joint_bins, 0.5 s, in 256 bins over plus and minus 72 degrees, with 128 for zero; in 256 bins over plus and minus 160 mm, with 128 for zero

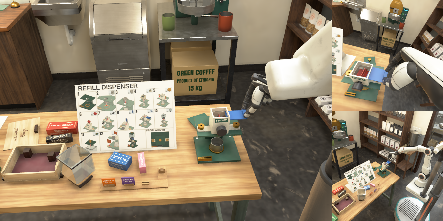R joints 7 2 118 31 29 -28, 633 37 215, 6 36 -93, 99 -17 0, 10, tips 18 45 175, 22 89 178, 9 64 89, -15 61 79, -31 59 72. Torso joints 531. Base. Camera -292 376 940, 80 -2 -61, -5 -100 -3

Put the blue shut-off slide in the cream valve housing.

125 128 128 126 126 133 0 128 128 128 128 128 128 128 128 128 128 128 128 128 128 128 128 128 128 128
